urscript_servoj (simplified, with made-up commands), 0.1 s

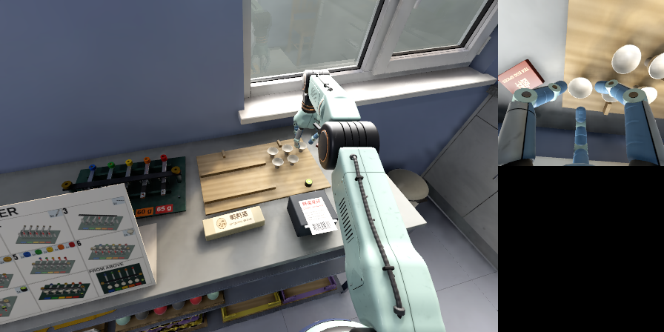R joints 16 71 28 1 77 -85, 678 -200 65, 0 0 -100, 37 93 0, 49, tips 0 -33 147, 28 17 146, -28 16 147. Torso joints 313. Base. Head -15 48. Camera 45 190 704, 65 -17 -74, -26 -97 0
servoj([0.2838, 1.2329, 0.4908, 0.0247, 1.3376, -1.4852])
rq_move(167)
set_thumb([0.000, -0.033, 0.147])
set_index([0.028, 0.017, 0.146])
set_middle([-0.028, 0.016, 0.147])
set_torso([0.313])
set_base([0.000, 0.000, 0.0000])
set_head([-0.2610, 0.8383])

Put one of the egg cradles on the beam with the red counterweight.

servoj([0.2803, 1.2308, 0.5300, 0.0155, 1.3003, -1.4801])
rq_move(166)
set_index([0.028, 0.017, 0.147])
